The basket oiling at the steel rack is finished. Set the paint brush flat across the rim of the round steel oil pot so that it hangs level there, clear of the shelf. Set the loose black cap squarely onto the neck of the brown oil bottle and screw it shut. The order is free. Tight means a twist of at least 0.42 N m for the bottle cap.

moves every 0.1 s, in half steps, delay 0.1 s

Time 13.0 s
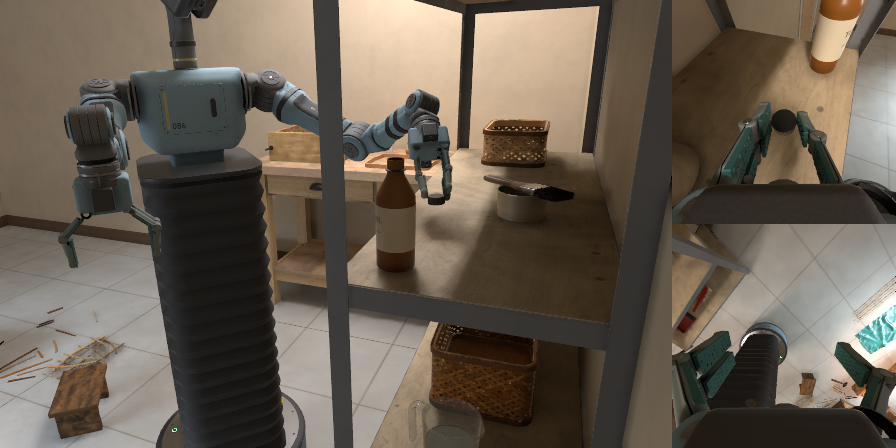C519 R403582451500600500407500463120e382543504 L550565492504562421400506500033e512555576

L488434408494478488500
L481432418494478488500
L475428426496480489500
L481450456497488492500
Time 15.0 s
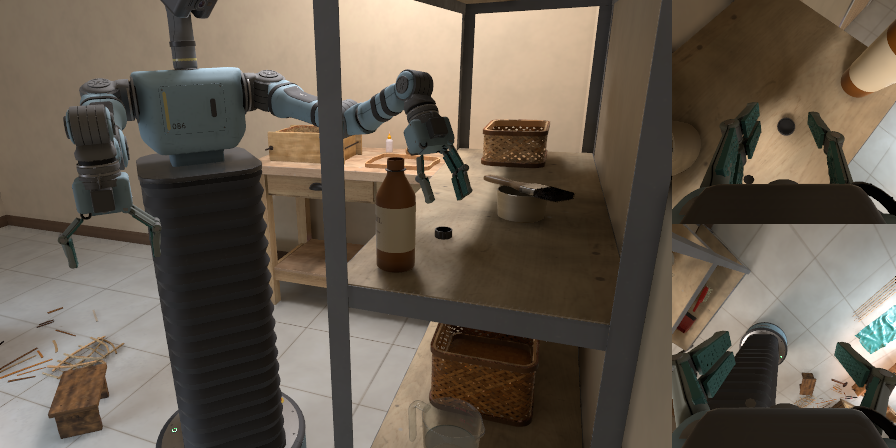C519 R403582451500600500407500463120e382543504 L552567485519583448406501467062e505539558

L498508504
hold
hold
L500502500
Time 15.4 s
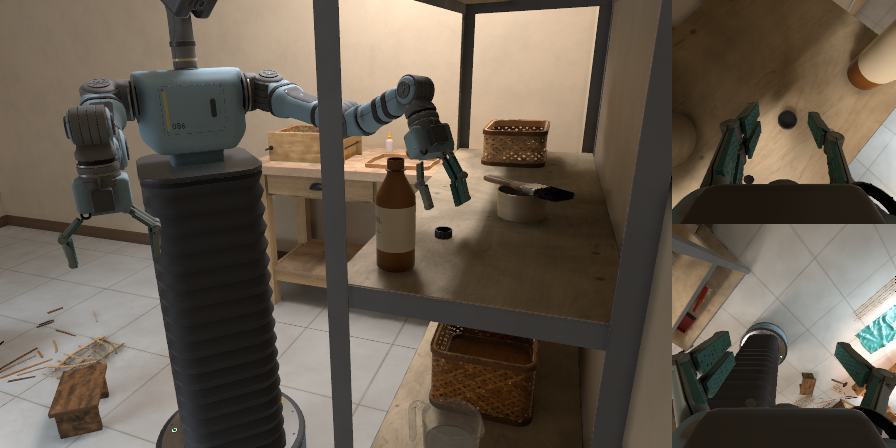C519 R403582451500600500407500463120e382543504 L552570486518585451406501466062e504540558

L498522495502498501500
L497544492503496504500
L498550495503494504500
L499546497
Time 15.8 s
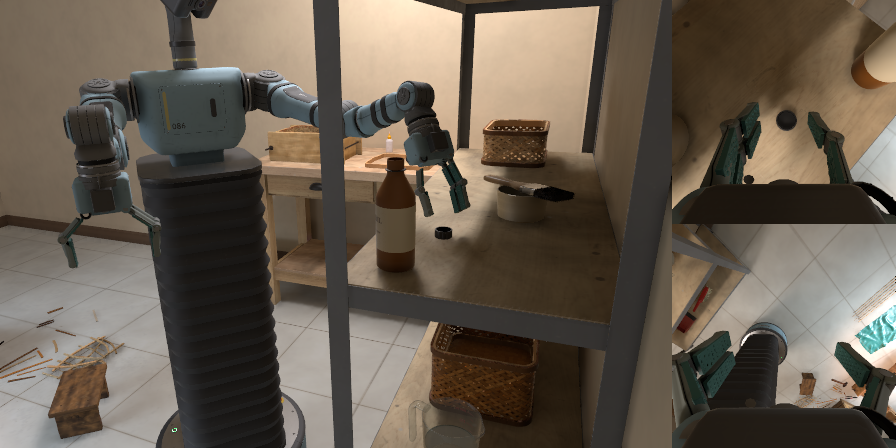C519 R403582451500600500407500463120e382543504 L552575485518586452406500465062e504539557

L499532497
L500518500
L499506502
hold
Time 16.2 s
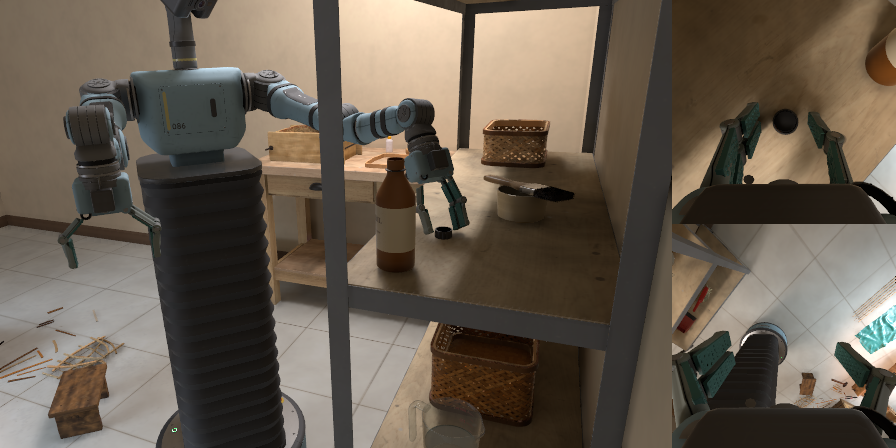C519 R403582451500600500407500463120e382543504 L552582484518586453407500463062e503541557

hold
L500500500502498501460
L500500500502500501460
L500500500500500500460
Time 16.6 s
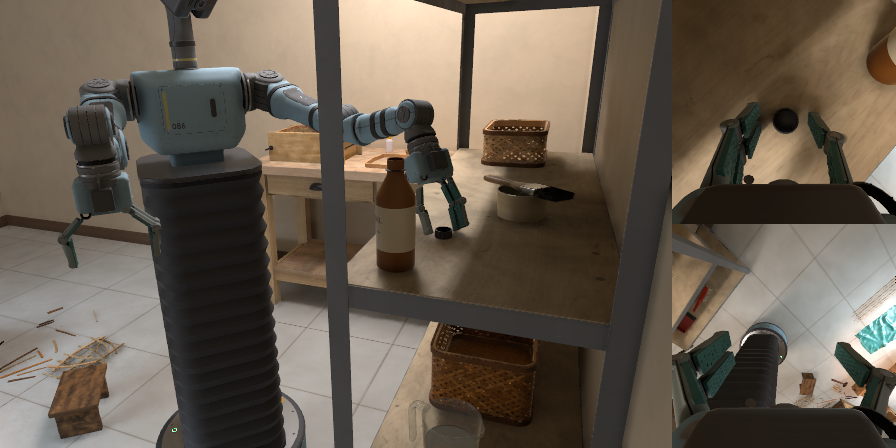C519 R403582451500600500407500463120e382543504 L552582484518587453407500463061e503541557

L500500500500500500467
L500502500500500500500
hold
L500502500
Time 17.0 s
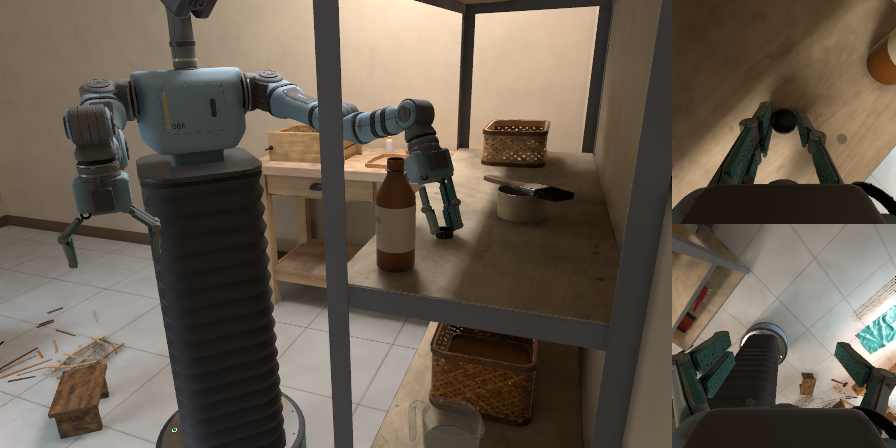C519 R403582451500600500407500463120e382543504 L552582484518587453407500463032e503541557

hold
hold
R511498505505502494494 L500492500
R522496510509504486488 L500482500497500501500
R528494515513504482500 L496466498490504506500
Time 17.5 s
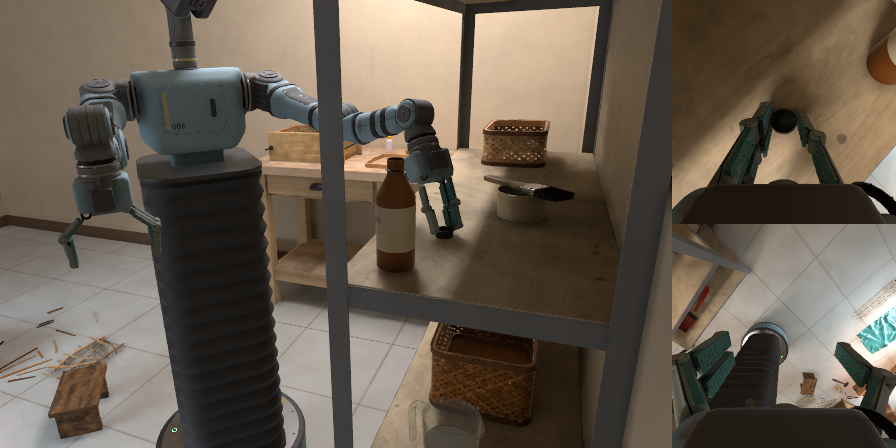C519 R405581452503600503407504464114e382542504 L552581484518586453407500463032e503541557

R532492522516504476494 L488456497481510511500
R535490525517506473500 L478460496476514513500
R535488525517506473494 L469470494473516514500
R534488522518506475500 L461478493473516516500
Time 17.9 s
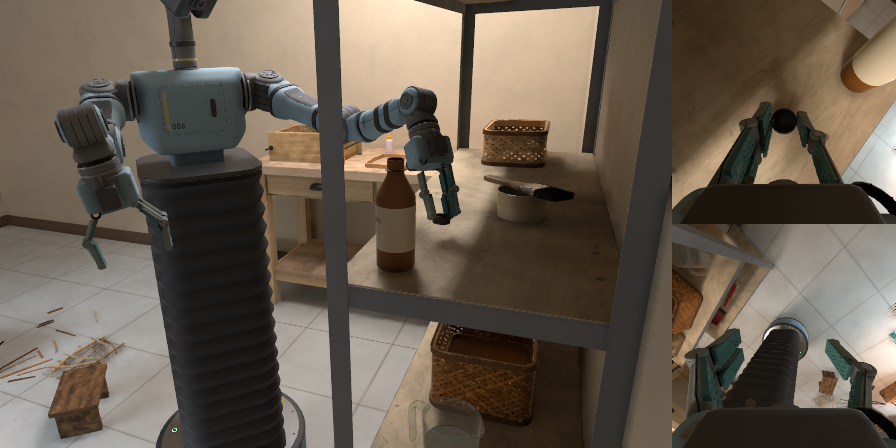C519 R412580457521597514408524469100e380541503 L548573483509580441405488470032e506546562

R532488522518506475493 L459484494474516517500
R525490518516504481500 L465490495481514513500
R515492511510502489500 L477494498489508508500
R506496505505502494500 L487496499496504505500
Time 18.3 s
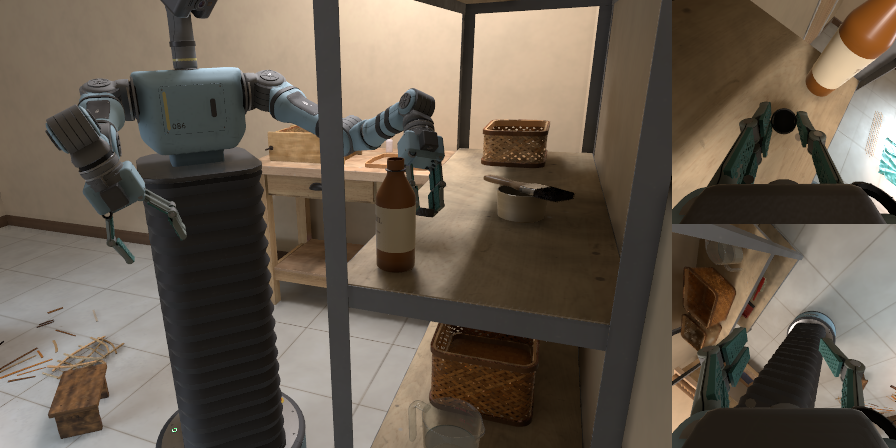C519 R418577461535591524412540476090e379540502 L541570482495570429405476483032e507551566

hold
hold
hold
R509494509505500494495 L483498499491506505500
